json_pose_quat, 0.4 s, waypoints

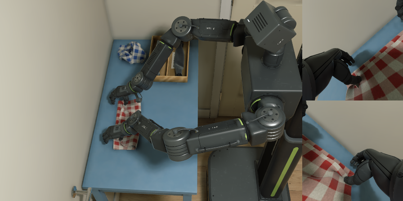R 677 -127 802, 20 0 -98, 98 -1 20, 43, tips 12 12 105, 18 67 106, 3 67 105, -11 67 102, -24 69 92. L 675 73 804, 21 0 -98, -98 1 -21, 42, tips 12 -12 104, 17 -67 105, 3 -67 105, -11 -67 102, -23 -69 92. Base. Camera 338 872 2154, 11 -60 -79, -99 -8 -8
{"right": {"position": [0.677, -0.127, 0.802], "rotation": [0.072, 0.706, 0.701, 0.073], "gripper": 0.043, "thumb": [0.012, 0.012, 0.105], "index": [0.018, 0.067, 0.106], "middle": [0.003, 0.067, 0.105], "ring": [-0.011, 0.067, 0.102], "little": [-0.024, 0.069, 0.092]}, "left": {"position": [0.675, 0.073, 0.804], "rotation": [0.074, -0.701, 0.705, -0.073], "gripper": 0.042, "thumb": [0.012, -0.012, 0.104], "index": [0.017, -0.067, 0.105], "middle": [0.003, -0.067, 0.105], "ring": [-0.011, -0.067, 0.102], "little": [-0.023, -0.069, 0.092]}, "base": [0.000, 0.000, 0.000]}

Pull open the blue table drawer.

{"right": {"position": [0.700, -0.127, 0.805], "rotation": [0.074, 0.706, 0.700, 0.073], "gripper": 0.036, "thumb": [0.013, 0.015, 0.105], "index": [0.018, 0.065, 0.106], "middle": [0.003, 0.066, 0.105], "ring": [-0.011, 0.063, 0.102], "little": [-0.024, 0.065, 0.092]}, "left": {"position": [0.698, 0.072, 0.806], "rotation": [0.075, -0.701, 0.705, -0.075], "gripper": 0.037, "thumb": [0.012, -0.015, 0.104], "index": [0.017, -0.065, 0.105], "middle": [0.003, -0.066, 0.105], "ring": [-0.011, -0.063, 0.102], "little": [-0.023, -0.065, 0.092]}}
